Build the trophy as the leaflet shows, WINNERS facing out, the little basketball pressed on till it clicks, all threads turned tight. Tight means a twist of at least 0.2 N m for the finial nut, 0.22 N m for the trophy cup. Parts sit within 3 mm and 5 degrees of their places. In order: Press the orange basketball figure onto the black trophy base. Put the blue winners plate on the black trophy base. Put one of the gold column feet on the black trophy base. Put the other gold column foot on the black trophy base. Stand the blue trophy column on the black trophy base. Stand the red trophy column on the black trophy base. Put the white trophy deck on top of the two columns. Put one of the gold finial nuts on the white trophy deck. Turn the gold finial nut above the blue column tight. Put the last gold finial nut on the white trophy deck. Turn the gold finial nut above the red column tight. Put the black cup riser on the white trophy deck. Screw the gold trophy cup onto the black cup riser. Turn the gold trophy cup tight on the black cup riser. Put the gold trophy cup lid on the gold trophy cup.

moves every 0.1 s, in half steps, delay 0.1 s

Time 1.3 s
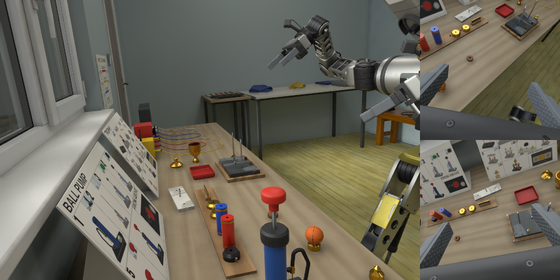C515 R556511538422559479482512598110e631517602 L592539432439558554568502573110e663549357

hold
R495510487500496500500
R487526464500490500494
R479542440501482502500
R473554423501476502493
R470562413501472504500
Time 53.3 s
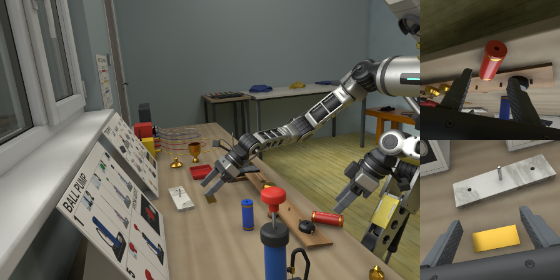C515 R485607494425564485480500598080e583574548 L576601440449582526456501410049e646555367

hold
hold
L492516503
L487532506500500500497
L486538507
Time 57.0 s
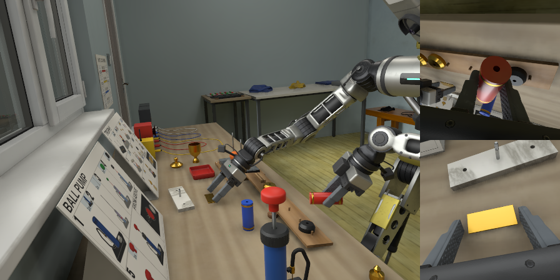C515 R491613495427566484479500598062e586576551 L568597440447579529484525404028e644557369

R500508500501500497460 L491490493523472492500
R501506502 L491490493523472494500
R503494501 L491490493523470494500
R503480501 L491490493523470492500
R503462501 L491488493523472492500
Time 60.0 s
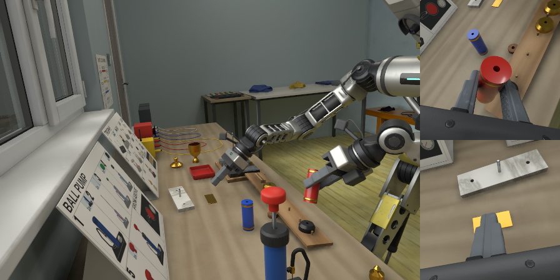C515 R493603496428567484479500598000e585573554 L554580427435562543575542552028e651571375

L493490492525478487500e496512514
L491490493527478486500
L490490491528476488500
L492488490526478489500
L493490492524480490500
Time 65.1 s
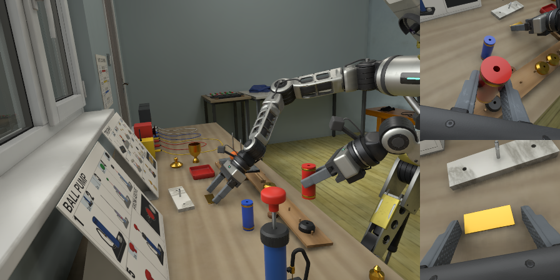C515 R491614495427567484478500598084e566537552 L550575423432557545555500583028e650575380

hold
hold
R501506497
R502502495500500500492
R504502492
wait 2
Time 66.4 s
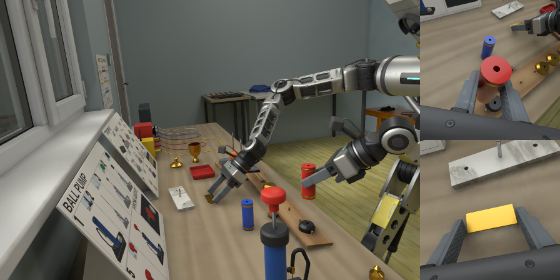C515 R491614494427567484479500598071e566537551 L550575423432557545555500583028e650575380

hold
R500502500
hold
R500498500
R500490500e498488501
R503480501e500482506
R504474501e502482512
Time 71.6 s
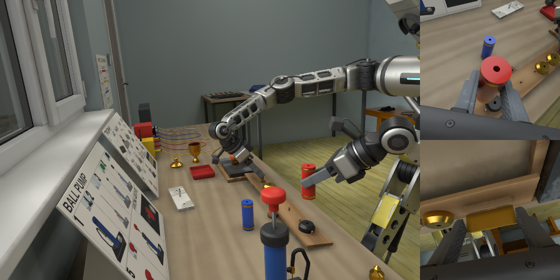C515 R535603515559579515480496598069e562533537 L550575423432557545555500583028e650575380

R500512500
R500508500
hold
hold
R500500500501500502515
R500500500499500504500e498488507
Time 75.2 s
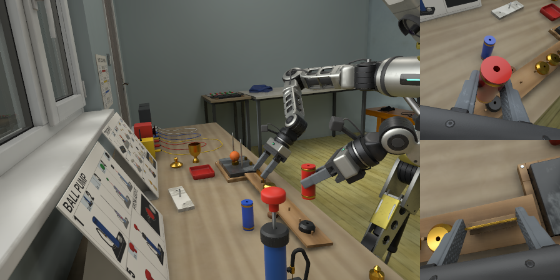C515 R535604515435575489480497598069e586529583 L550575423432557545555500583028e650576380

R500498500500500500490
R502488499500500500490
R502476499
R502464499
R500460500
R500462500
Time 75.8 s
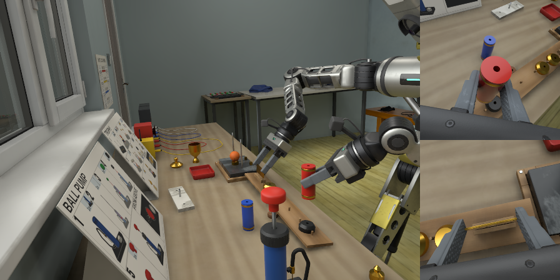C515 R535598515435575489480497598069e588528584 L550575423432557545555500583028e650576380

R500470500
R500480500
R500492500
R498496501
hold
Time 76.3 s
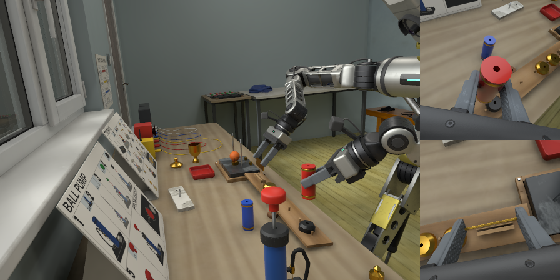C515 R535592515435575489480497598069e590527586 L550575423432557545555500583028e650576380

hold
hold
R497494527499500498500
R491488558499500496500
R488486587498500494500
R485490603500500494500
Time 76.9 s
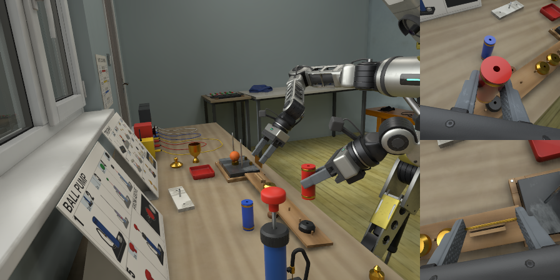C515 R534591521436576489480497598069e596527590 L550575423432557545555500583028e650576380

R482500608500500494500
R482510608500502494500
R485522603500502494500
R487530591500500494500e542508511
R490526567501500496500
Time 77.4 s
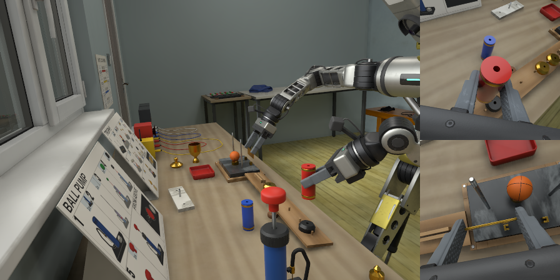C515 R531591546440579489480499598069e616528599 L550575423432557545555500583028e650576380

R494518542499500498500
R499510522
R500504511501500497500
hold
R500500500500500500500
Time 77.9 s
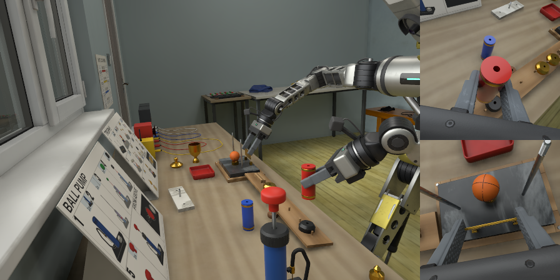C515 R529596560443581488480500598069e620529600 L550575423432557545555500583028e650575380

R500500500
hold
R500502500
R500508500
R500514500499500498500
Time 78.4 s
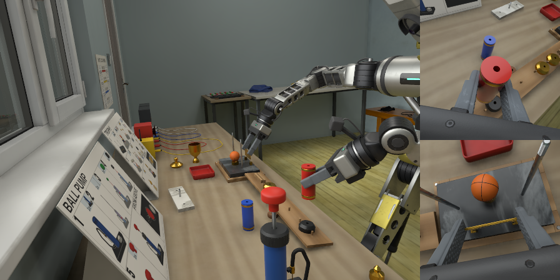C515 R529597560443581488480500598069e620529600 L550575423432557545555500583028e650575380

R500516500
R500514500
hold
R500502500
hold
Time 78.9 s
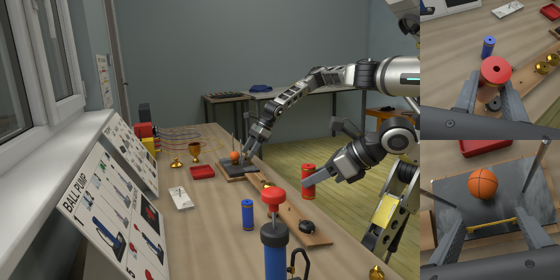C515 R529600560444582488480501598069e618529600 L550575423432557545555500583028e650575380

hold
R500504500
R500510500
R500514500
R500512500500500500510
R500506500500500500509
hold
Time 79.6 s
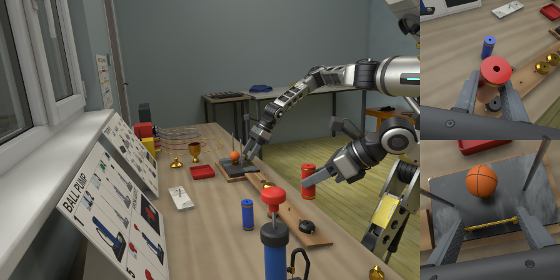C515 R529602560444582488480501598079e617529600 L550575423432557545555500583028e650575380

hold
hold
hold
R509476497
R518450492
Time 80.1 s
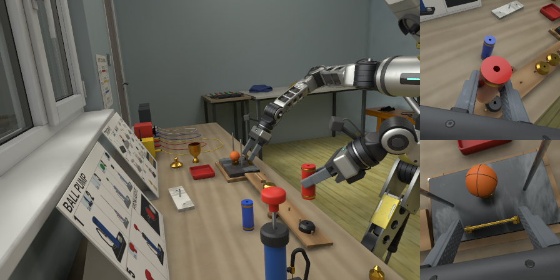C515 R529602560444582488480501598078e617529600 L550575423432557545555500583028e650575380

R524438477
R524442453
R520464425501500502500
R514486402501498502500
R511500390501496502500
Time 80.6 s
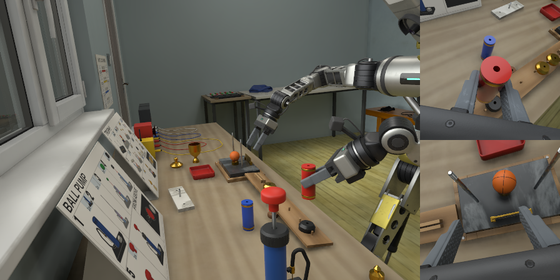C515 R534589550443581488480501598078e621529601 L550575423432557545555500583028e650575380

R512506388499492504497
R514510387498486507500
R512512390496482508500
R512514394496482508500
R511514403496482506497e426494452
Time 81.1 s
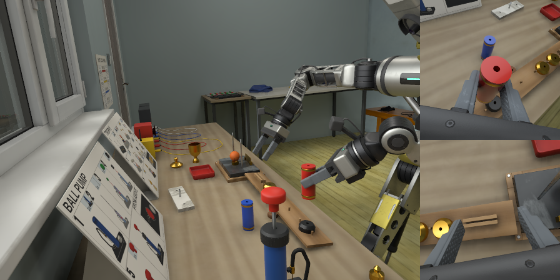C515 R537591520441578482471500596075e599527593 L550575423432557545555500583028e650575380

R508512427498484505500e443492458
R503506454499490504500
R503504478
R501500491498498501500
hold
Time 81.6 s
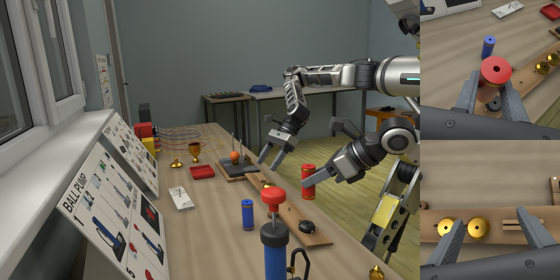C515 R539593503440576475461500592072e586526583 L550575423432557545555500583028e650575380

R500500500
hold
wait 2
Re506516504 Le500500500
Re511528507
Re511528507
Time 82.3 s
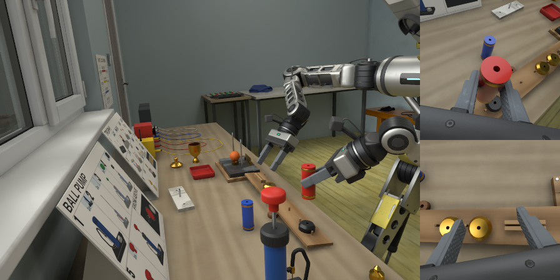C515 R539593503440575473460500592072e587527583 L550575423432557545555500583028e650575380

hold
Re508518504
Re510524505
Re510526503
Re507520502
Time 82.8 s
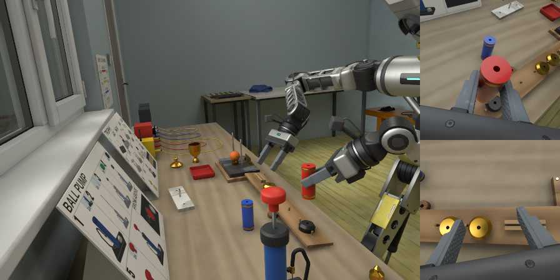C515 R539593503440576474460500592072e589534585 L550575423432557545555500583028e650575380

Re507520502
Re509524501
Re509524501
Re508522499
Re511526500
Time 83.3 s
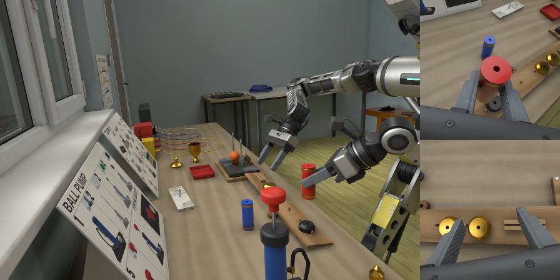C515 R539593503440575474460500592072e591540586 L550575423432557545555500583028e650575380

Re513530500
Re513530500
Re514534497
Re516538497
Re517542494
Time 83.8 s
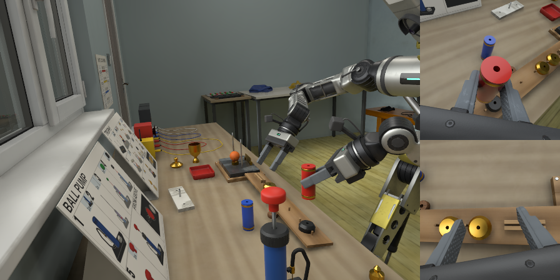C515 R539593503440575474460500592072e595547586 L550575423432557545555500583028e650575380

Re520548491
Re523554488
Re526558483
Re530564477
Re532568470
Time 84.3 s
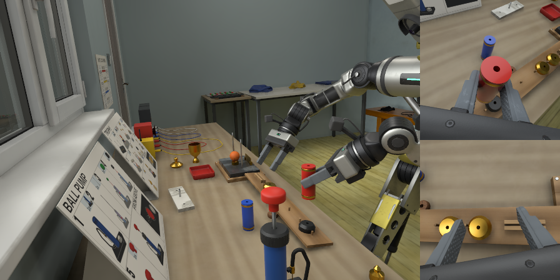C515 R539593503440575473460500592072e600561583 L550575423432557545555500583028e650575380

Re534568463
Re535568456
Re534562452
hold
Re506514487
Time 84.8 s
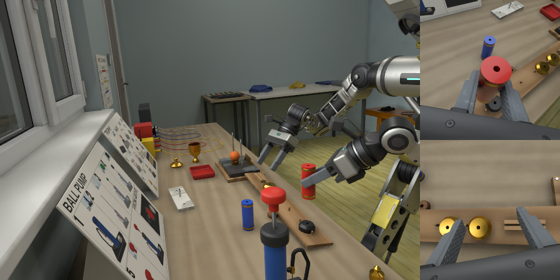C515 R539593503440575473460501592072e610578573 L550575423432557545555500583028e650575380

hold
hold
R504502501498488505500
R508506499494476508500
R511508500495470510500
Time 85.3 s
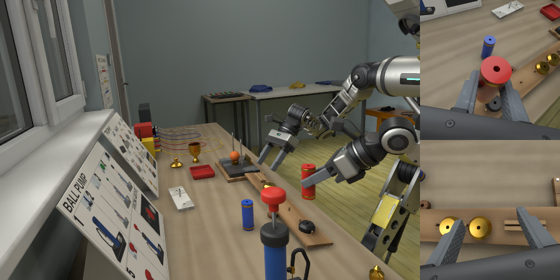C515 R539593503440574471457500590072e612579573 L550575423432557545555500583028e650575380

R511506500496470512500
R511506500494470513500
R511506500493470511500
R513508500493468511500
R513506500493468511500
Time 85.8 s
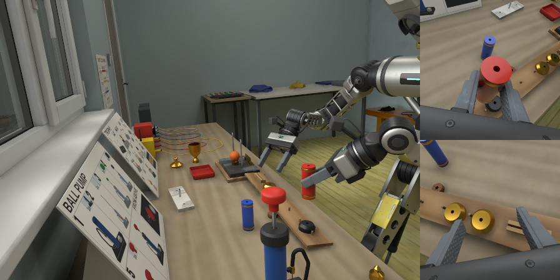C515 R542595503443566451434499575072e619572584 L550575423432557545555500583028e650575380

R513506502494470513500
R513506500496470512500
R511506500495472510500
R509506501494478508500
R507504502498486505500
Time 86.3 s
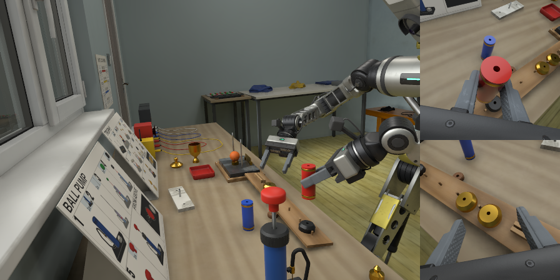C515 R545597503454558433416494553072e620559592 L550575423432557545555500583028e650575380

hold
R502500499500498500500
hold
R500500500
hold
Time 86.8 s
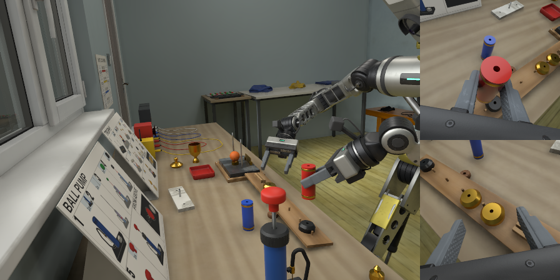C515 R546597503457556429413493548072e619555594 L550575423432557545555500583028e650575380

R497502499500500500493
R491516486
R482532472499500503495
R478536467
R481534469
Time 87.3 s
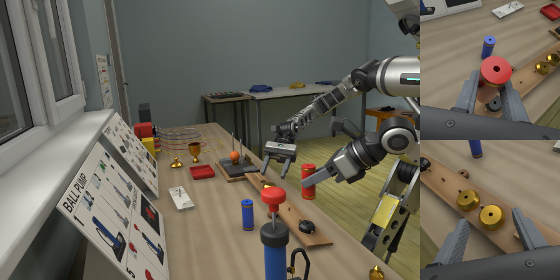C515 R544602499456555429413492548060e617559591 L550575423432558545555500583028e650575380

R484528472
R488522479
R494512489
R499504496
hold
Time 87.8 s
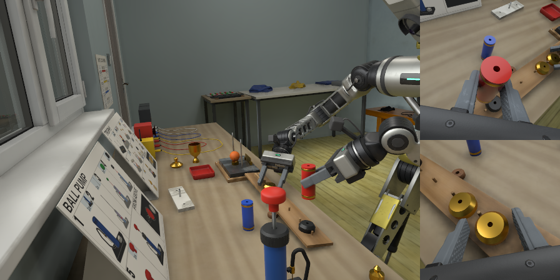C515 R540608494456555429413492548060e614569584 L550575423432557545555500583028e650575380

R500500500500500500460
R500500500500500500460
R500500500500500500460
R500500500500500500490
R500498500500500500490
R501484502500500500490
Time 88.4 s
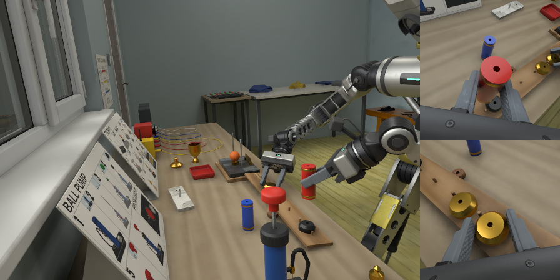C515 R540608493456555429413492548044e614569584 L550575423432557545555500583028e650575380

R503468501
R502454499e489476512
R502448499e488474513
R500456500
R500470500
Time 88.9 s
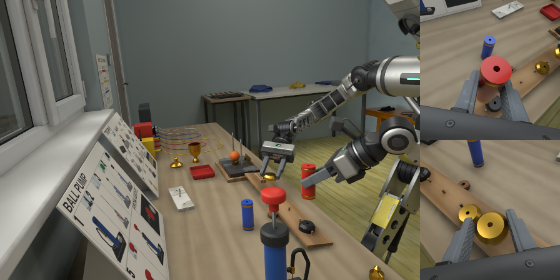C515 R541598494456555429413492548044e613565587 L550575423432557545555500583028e650575380

R500480500
R500490500
hold
hold
R494486519499508498500
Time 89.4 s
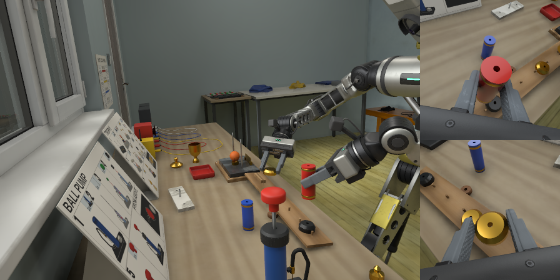C515 R541594494456555429413492548044e612563587 L550575423432557545555500583028e650575380

R487470543499518498500
R480456564499526498500
R476448576499530496500
R472444584499534496500
R473444586499534498500
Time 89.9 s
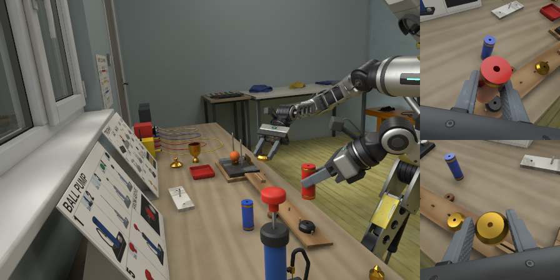C515 R536584508444556439424495565044e617558592 L550575423432557545555500583028e650575380

R473444588499534498500
R473446588499536496500
R472452590497536497500
R473460592497536497500
R473478594499536496500
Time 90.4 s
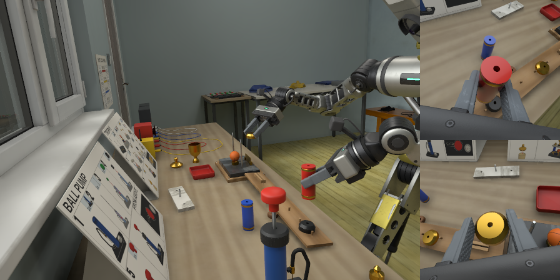C515 R530571530430556456445497584044e626560593 L550575423432557545555500583028e650575380

R472496597499534496500e515506499
R473512592499532498500e516506499
R478520584499530498500
R486518562499522498500
R490510539499514498500
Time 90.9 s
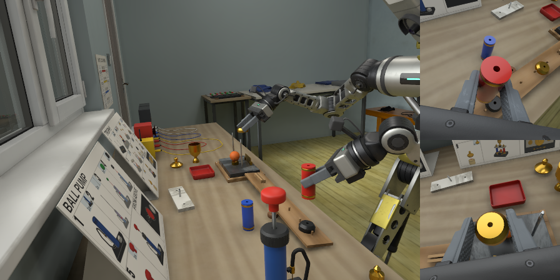C515 R524570554421558478473500596044e630562592 L550575423432557545555500583028e650575380

R494504519
R496502508
R499502503500502500500
R500500500
hold
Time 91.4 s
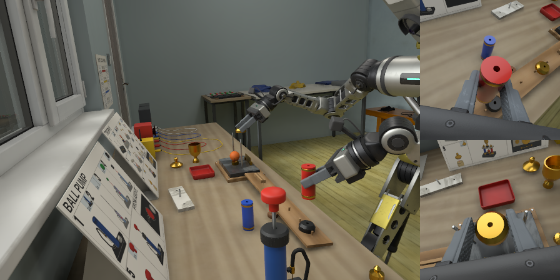C515 R522572560421558483480501598044e630563592 L550575423432557545555500583028e650575380

hold
R488502519
R472504541
R465504552500498500500
R465504550
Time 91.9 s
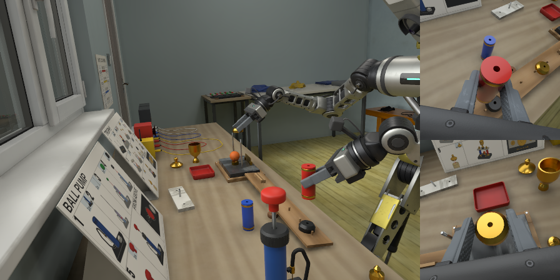C515 R519572564421559483480501598044e629563592 L550575423432557545555500583028e650575380

R476510536
R488516519
R496520508
R498520501
R500522500
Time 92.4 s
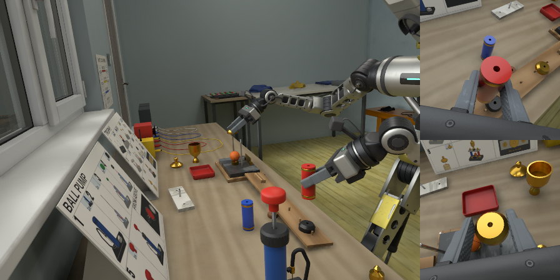C515 R514576572421558483479501598044e627561592 L550575423432557545555500583028e650575380

R500520500
R502512499
hold
hold
R500500500
R500504500
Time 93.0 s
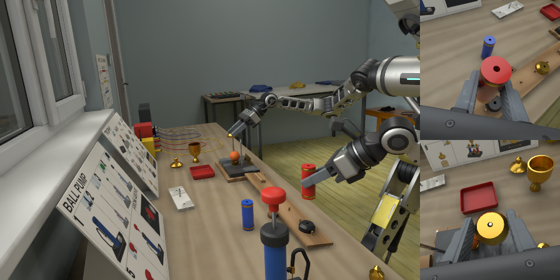C515 R514579572421558483479501598044e628563592 L550575423432557545555500583028e650575380

R500522500e504500501
R500542500
R500556500
R500562500
R500566500
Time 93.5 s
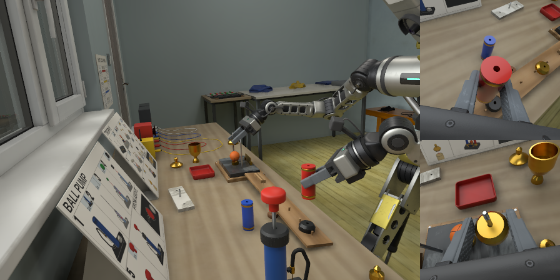C515 R514589572421558483479501598044e629564591 L550575423432557545555500583028e650575380

R500566500
R500556500
R500544500
R500530500
R500518500500500500510
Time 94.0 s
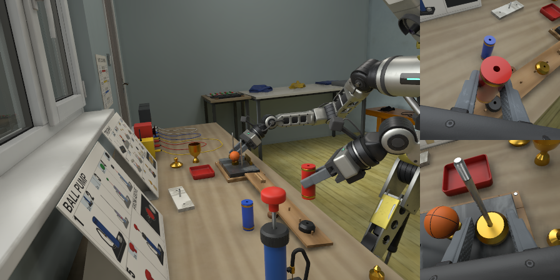C515 R514604572421559483479501598044e629569588 L550575423432557545555500583028e650575380

R502508499
hold
hold
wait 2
R517482505
R536464506
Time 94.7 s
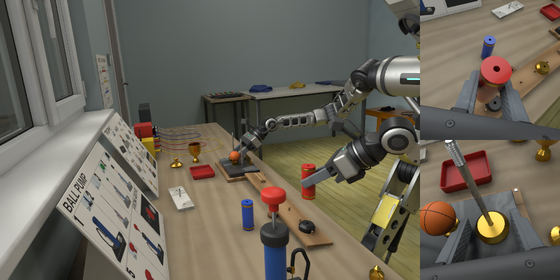C515 R514606572421558483479501598054e630569587 L550575423432557545555500583028e650575380

R551452495500496500500
R553450475501490502503
R545462442501480502500
R536474409501474502500e515488507
R531482396503470503500e503490508
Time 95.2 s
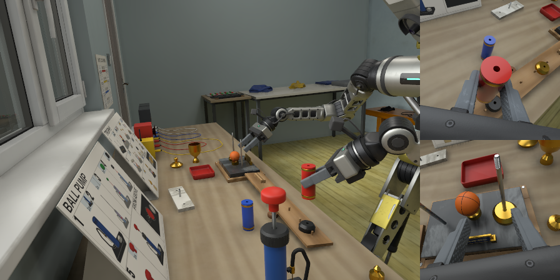C515 R525595569421558479474500597057e640567590 L550575423432557545555500583028e650575380

R530486392503468503505e495494504
R530492392501468504500e488496502
R532496391501468502500e484496503
R533500393501470502500e477500502
R533502393501470504504e472502499
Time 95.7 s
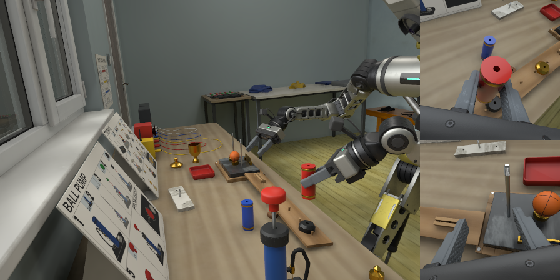C515 R533592541428557459449497586062e639565591 L550575423432557545555500583028e650575380

R533508393501468504500
R533510395501468502503
R533514395501470502500
R534518397501470502500
R532520402501470504500
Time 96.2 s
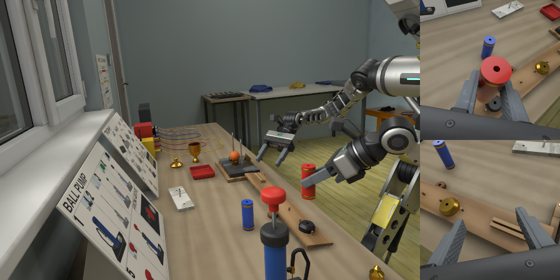C515 R543594509443556440425494566069e629567589 L550575423432557545555500583028e650575380

R527520414501472504500
R520514436501480502500
R513510459500488500503
R508504480
R504502492500498500500
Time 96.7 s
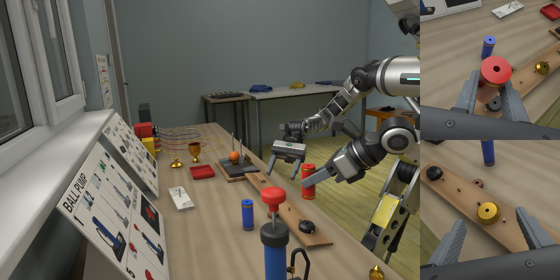C515 R549598489455555430413491549069e620573583 L550575423432557545555500583028e650575380

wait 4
R500500500
hold
hold
R490516484500500500492
R481532471500500500488
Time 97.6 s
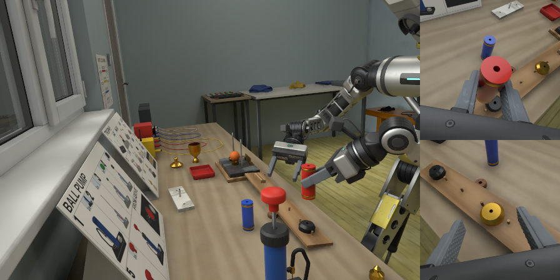C515 R550598488456555429413491548072e620574582 L550575423432557545555500583028e650575380

R477536466
R481532469
R484528474
R489522481
R494512489
